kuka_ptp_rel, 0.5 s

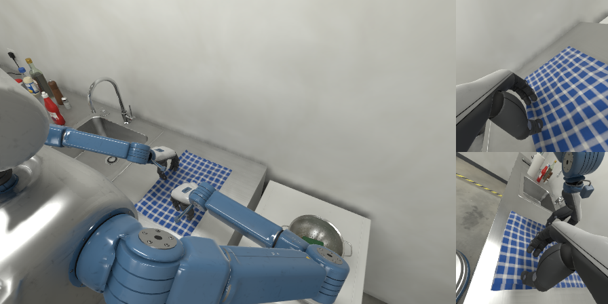R joints 46 47 -86 127 38 -49 18, 450 -29 145, 0 1 -100, 39 92 1, 50, tips 21 31 177, 34 102 178, 9 103 178, -14 57 94, -31 55 85. L joints 47 49 -83 120 16 -72 80, 610 170 133, 0 0 -100, -100 0 0, 49, tips 21 -31 176, 33 -102 178, 9 -102 178, -14 -57 93, -30 -56 84. Torso joints 637. Camera -10 -437 1149, 63 29 -72, 45 -89 3

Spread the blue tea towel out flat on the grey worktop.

R: PTP_REL {A1 -5.29, A2 -1.92, A3 6.92, A4 -0.32, A5 -11.03, A6 -9.23, A7 18.51}
R: GRIP(49.8)
L: PTP_REL {A1 -0.42, A2 0.67, A3 0.05, A4 -0.57, A5 -0.23, A6 1.26, A7 -0.22}
